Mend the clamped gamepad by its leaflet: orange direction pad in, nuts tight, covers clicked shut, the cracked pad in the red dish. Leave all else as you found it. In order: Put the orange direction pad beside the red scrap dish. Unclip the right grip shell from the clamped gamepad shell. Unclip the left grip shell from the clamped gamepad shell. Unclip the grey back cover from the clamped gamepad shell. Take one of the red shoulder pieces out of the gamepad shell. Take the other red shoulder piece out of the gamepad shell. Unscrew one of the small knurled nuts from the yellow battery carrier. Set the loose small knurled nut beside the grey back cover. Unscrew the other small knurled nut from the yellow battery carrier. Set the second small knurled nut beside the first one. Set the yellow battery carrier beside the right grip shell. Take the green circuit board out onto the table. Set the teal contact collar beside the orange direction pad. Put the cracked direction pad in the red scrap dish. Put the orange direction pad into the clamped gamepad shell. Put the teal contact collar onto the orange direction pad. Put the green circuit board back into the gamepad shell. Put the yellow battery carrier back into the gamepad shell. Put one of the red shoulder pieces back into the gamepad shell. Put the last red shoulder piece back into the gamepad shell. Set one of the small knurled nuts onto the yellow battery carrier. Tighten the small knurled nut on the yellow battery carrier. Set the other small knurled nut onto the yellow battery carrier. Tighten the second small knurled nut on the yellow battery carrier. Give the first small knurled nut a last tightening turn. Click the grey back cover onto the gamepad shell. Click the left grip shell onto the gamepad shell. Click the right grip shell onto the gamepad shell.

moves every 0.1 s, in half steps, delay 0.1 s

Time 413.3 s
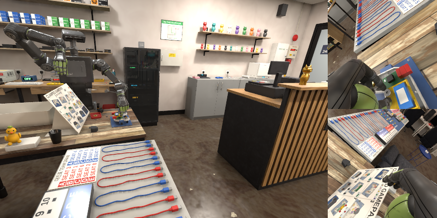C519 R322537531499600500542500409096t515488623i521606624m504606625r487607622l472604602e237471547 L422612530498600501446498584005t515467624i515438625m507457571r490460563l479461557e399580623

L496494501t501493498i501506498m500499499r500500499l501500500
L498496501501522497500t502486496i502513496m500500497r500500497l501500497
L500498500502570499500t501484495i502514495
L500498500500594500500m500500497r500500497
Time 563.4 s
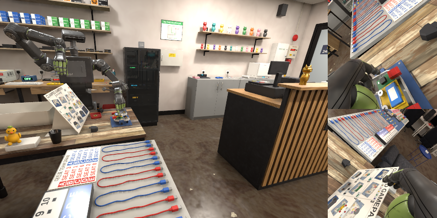C519 R322537531499600500542500409096t515488623i521606624m504606625r487607622l472604602e237471547 L416608531499600501462499592070t516510623i515395624m506457573r491461565l479462558e401579626

L499492504500506500500t500490500i500511500
L499494504500508500500t500492499i500510499
L499494504499508498500t500490499i500512500
L499496504500506500500t500488500i500512500
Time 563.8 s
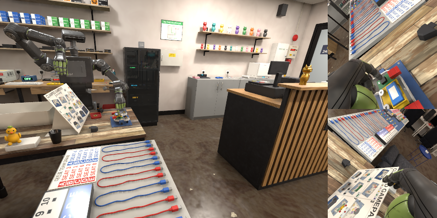C519 R322537531499600500542500409096t515488623i521606624m504606625r487607622l472604602e237471547 L416607532499600501467499594045t515493625i515411625m506456574r490460566l479461560e402578627

L499496504502508499500t500488500i500513500
L499496504500508500500t500490500i500512500
L499498504500508500500t500492500i500512500
L500498506500508500500t500492500i500505500
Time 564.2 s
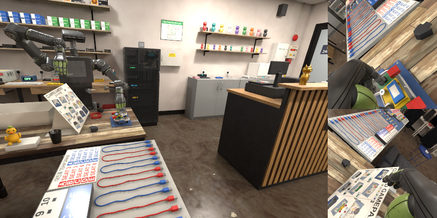C519 R322537531499600500542500409096t515488623i521606624m504606625r487607622l472604602e237471547 L416607532500600501472499596023t515480624i515427625m506456574r490460566l479461560e402578628

L499496504500508500500t500498500i500505500
L497496505500508500500t500497500
L497496505500508500500t500498499i500504499r500500499
L499496504500508500500t500489497i501511497m500500498r500500498l500500498
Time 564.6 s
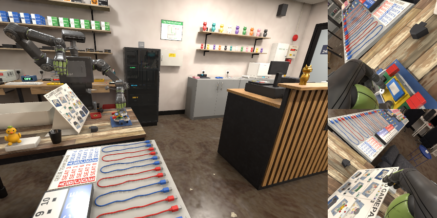C519 R322537531499600500542500409096t515488623i521606624m504606625r487607622l472604602e237471547 L417607533500600501478499598014t515474624i515434626m506456574r490460566l479461560e403577629

L499498504500506500500t500496499i500504499m499500500r500500499l501500500
L499498504499506498500t501489497i502510497m500500498r500500498l500500498
L499498504500508500500t500505502i499495502m500500501r500500501l500500501
L499496504500508500500t500505502i499494502m500500501
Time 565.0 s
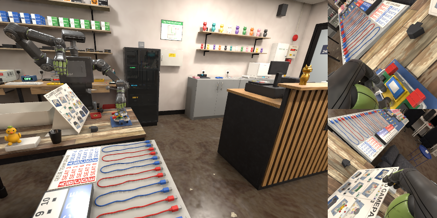C519 R322537531499600500542500409096t515488623i521606624m504606625r487607622l472604602e237471547 L417607534500600501483499599003t515467623i516442624m506456573r490460565l479461559e404577630

L499496504500508500500m500500502
L497498505500508500500
L499498504500508500500
L499498504500508500500
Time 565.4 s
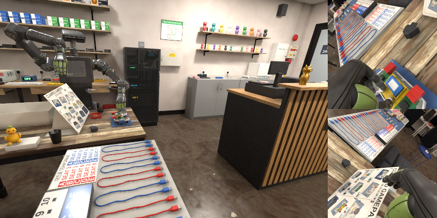C519 R322537531499600500542500409096t515488623i521606624m504606625r487607622l472604602e237471547 L417607535500600501489499599010t515471624i515436625m506456574r490460566l478461559e405576630

L499496504500508500500
L500496506500508500500
L500498506499508498500
L499500504499508498500
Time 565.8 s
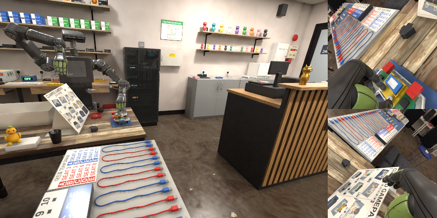C519 R322537531499600500542500409096t515488623i521606624m504606625r487607622l472604602e237471547 L417607536500600501495499600010t515471625i515436626m506456574r490460566l478461559e405575631

L497498503502508499500
L499496504502506499500
L499498504500506500500
L499498504500508500500
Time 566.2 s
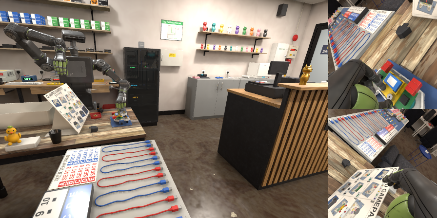C519 R322537531499600500542500409096t515488623i521606624m504606625r487607622l472604602e237471547 L418607537501600502501498600010t515471625i515436626m506456574r490460566l478461559e406575631

hold
hold
L496498501
hold
Lt500499500
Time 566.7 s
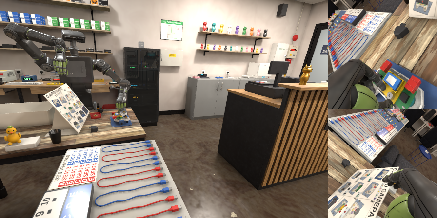C519 R322537531499600500542500409096t515488623i521606624m504606625r487607622l472604602e237471547 L418607537501600501505499600010t515471625i515436626m506456574r490460566l478461559e406574632

L498504501498500501500
L500510500
L500514500
L498516501
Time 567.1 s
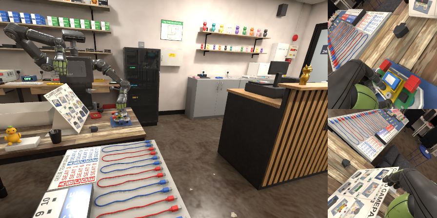C519 R322537531499600500542500409096t515488623i521606624m504606625r487607622l472604602e237471547 L418609537500600501505499600010t515471625i515436626m506456574r490460566l478461559e406575632

L496514501500500500500
L498508501
hold
hold
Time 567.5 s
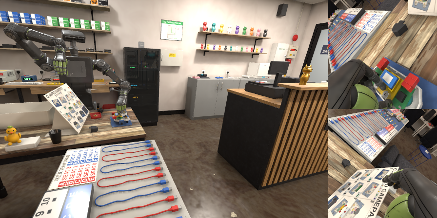C519 R322537531499600500542500409096t515488623i521606624m504606625r487607622l472604602e237471547 L418612537500600501505499600009t515471625i515436625m506456574r490460566l478461559e405576632

hold
hold
hold
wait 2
Li499499500
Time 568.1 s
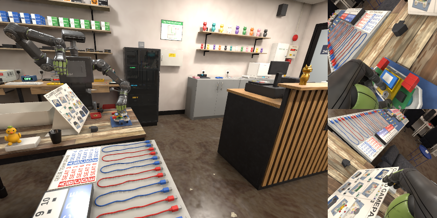C519 R322537531499600500542500409096t515488623i521606624m504606625r487607622l472604602e237471547 L418612537500600501505499600009t515471625i515436625m506456574r490460566l478461559e405576632

hold
hold
hold
hold
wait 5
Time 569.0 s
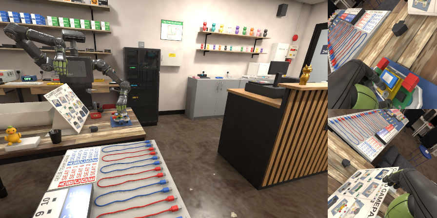C519 R322537531499600500542500409096t515488623i521606624m504606625r487607622l472604602e237471547 L418612537500600501505499600010t515471625i515436625m506456574r490460566l478461559e405576632

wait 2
Lt499494500i500504500
Lt500494500
Lt500494500i501505500
Lt500497499i500503499
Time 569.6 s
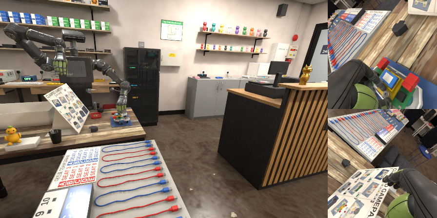C519 R322537531499600500542500409096t515488623i521606624m504606625r487607622l472604602e237471547 L418612537500600501505499600005t515467625i515439626m506456574r490460566l478461559e405576632

Lt501486495i502513495m500500498r500500498l500500499
L496500501t503475490i504523490m500500497r500500497l501500497
L496498501500496500500t504467484i506531484m500500497
L496498501500484500500t506461478i508537478m500500497r500500497l501499497
